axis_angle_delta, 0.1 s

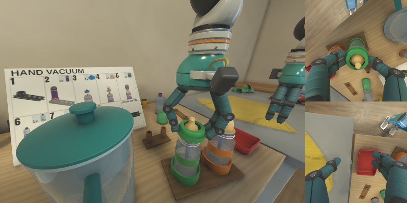R 456 -435 914, 0 0 -100, -53 85 0, 76, tips 0 -47 146, 12 46 146, -12 46 147. L 381 -115 930, 1 0 -100, 25 97 0, 51, tips 0 38 145, 12 -30 146, -12 -30 146. Base. Head -5 21. Camera 200 -9 1063, 93 -9 -35, -10 -100 0

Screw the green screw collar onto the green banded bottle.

right position: 0.0 0.0 0.0; gripper: 7.6; thumb: 0.0 0.0 0.0; index: 0.0 0.0 0.0; middle: 0.0 0.0 0.0
left position: 0.0 0.0 -0.1; gripper: 3.6; thumb: 0.0 -2.4 -0.5; index: 0.0 1.5 -0.4; middle: 0.0 1.5 -0.4
base: 0.0 0.0 0.0
